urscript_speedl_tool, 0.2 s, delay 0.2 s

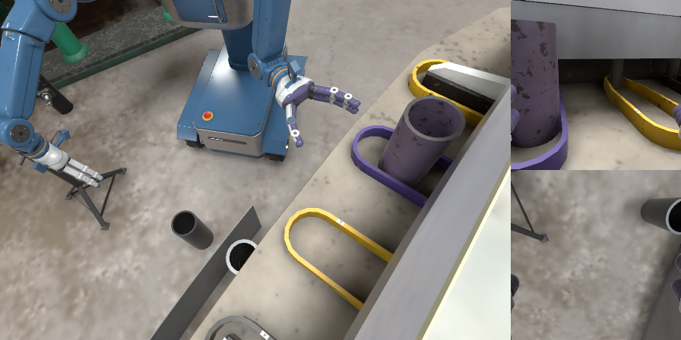R -635 713 385, 0 100 0, 94 0 -33, 126, tips 0 -75 146, 12 74 147, -12 74 147. L 83 531 376, 55 -1 -84, -84 1 -55, 126, tips 0 75 145, 12 -74 147, -12 -74 146. Camera 1259, -12 88 45, 99 13 0

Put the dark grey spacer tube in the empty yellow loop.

speedl(in_tool([0.000, 0.000, 0.000, 0.00, 0.00, 0.00]), a=5) # right
rq_move(0) # right
set_thumb([0.000, 0.000, 0.000]) # right
set_index([0.000, 0.000, 0.000]) # right
set_middle([0.000, 0.000, 0.000]) # right
speedl(in_tool([-0.111, 0.197, -0.069, -0.65, 0.07, 0.02]), a=5) # left
rq_move(0) # left
set_thumb([0.000, 0.000, 0.000]) # left
set_index([0.000, 0.000, 0.000]) # left
set_middle([0.000, 0.000, 0.000]) # left
